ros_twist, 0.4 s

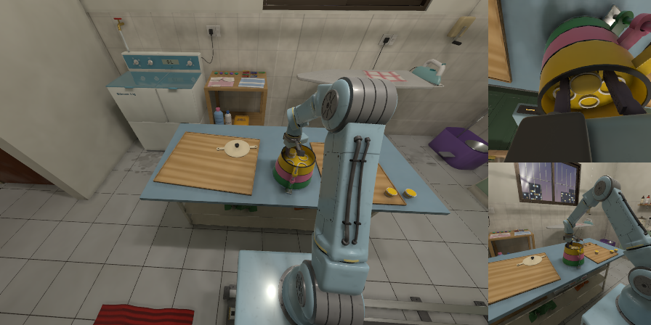R 584 2 133, 0 0 -100, 44 -90 0, 46. Base. Camera 19 188 675, 67 3 -74, 4 -100 0

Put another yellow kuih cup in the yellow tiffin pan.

twist: {linear: {x: -0.001, y: -0.002, z: 0.054}, angular: {x: 0.00, y: 0.00, z: 0.00}}
gripper: {position: 0.046}
cmd_vel: {linear: {x: 0.000, y: 0.000}, angular: {z: 0.000}}
